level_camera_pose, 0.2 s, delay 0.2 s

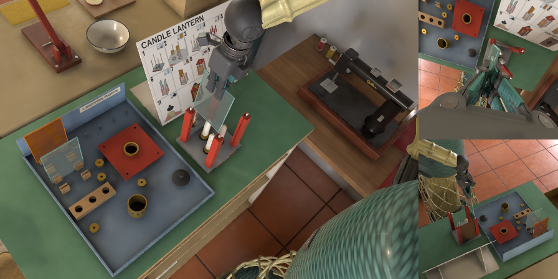R 139 701 577, -6 100 3, 71 3 70, 3. Base. Camera 1056, 14 85 51, 99 -17 0
R535675394494600503571503570003 B500500500

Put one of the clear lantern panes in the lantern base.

R534678394495600504572501569000
